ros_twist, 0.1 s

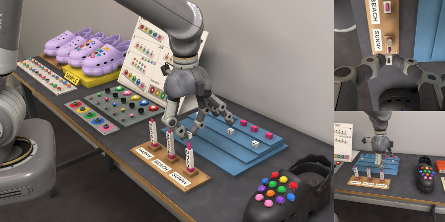R 509 -29 138, -1 1 -100, 95 30 -1, 9, tips 0 -18 176, 30 110 168, 0 14 178, -30 111 168. Base. Camera 277 -920 666, 18 87 -45, 97 -23 -7

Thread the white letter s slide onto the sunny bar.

twist: {linear: {x: -0.003, y: 0.004, z: -0.041}, angular: {x: 0.00, y: 0.00, z: 0.00}}
gripper: {position: 0.000}
thumb: {thumb_x: 0.000, thumb_y: 0.000, thumb_z: 0.000}
index: {index_x: 0.000, index_y: 0.000, index_z: 0.000}
middle: {middle_x: 0.000, middle_y: 0.000, middle_z: 0.000}
ring: {ring_x: 0.000, ring_y: 0.000, ring_z: 0.000}
cmd_vel: {linear: {x: 0.000, y: 0.000}, angular: {z: 0.00}}
